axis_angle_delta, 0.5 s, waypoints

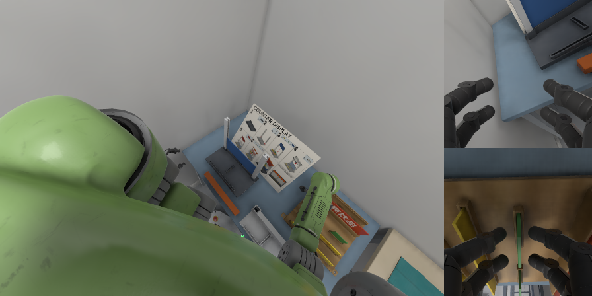R 390 -330 38, -16 -37 -91, 92 -39 0, 24, tips 18 -20 146, 18 20 147, -18 20 146, -18 -20 146. L 271 400 127, 82 -25 -52, -52 -70 -49, 57, tips 19 36 146, 18 -36 146, -18 -36 147, -18 36 146. Base. Camera 89 33 840, 43 24 -87, 49 -87 0

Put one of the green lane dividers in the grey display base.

right position: 0.1 0.0 -0.1; rotation: -0.33 0.95 0.00 0.1; gripper: 1.6; thumb: 0.0 0.4 0.0; index: 0.0 -0.5 0.0; middle: 0.0 -0.4 0.0; ring: 0.0 0.5 0.0
left position: 0.0 0.0 0.0; gripper: 5.7; thumb: 0.0 0.0 0.0; index: 0.0 0.0 0.0; middle: 0.0 0.0 0.0; ring: 0.0 0.0 0.0
base: 0.0 0.0 0.0
